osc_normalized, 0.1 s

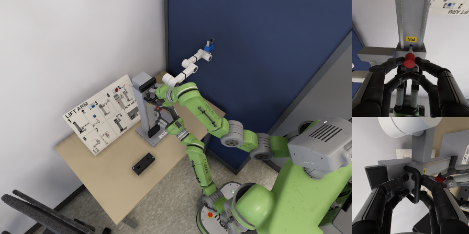R 675 170 1143, 76 12 -64, -63 -11 -77, 4, tips 18 -10 146, 18 10 146, -18 10 146, -18 -10 147. L 634 167 1086, 94 8 32, -8 100 -1, 17, tips 19 15 146, 18 -18 146, -18 -5 142, -18 5 142. Base. Camera 164 486 1860, 41 -37 -83, -65 -76 2

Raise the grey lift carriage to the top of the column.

[0.000, 0.000, 0.000, 0.000, 0.000, 0.000, 1.00, 0.000, 0.000, 0.000, 0.000, 0.000, 0.000, 0.000, 0.000, 0.000, 0.000, 0.000, 0.000, -0.004, 0.001, 0.003, 0.000, 0.000, 0.000, 0.97, 0.000, 0.000, 0.000, 0.000, 0.000, 0.000, 0.000, 0.000, 0.000, 0.000, 0.000, 0.000, 0.000, 0.000, 0.000]
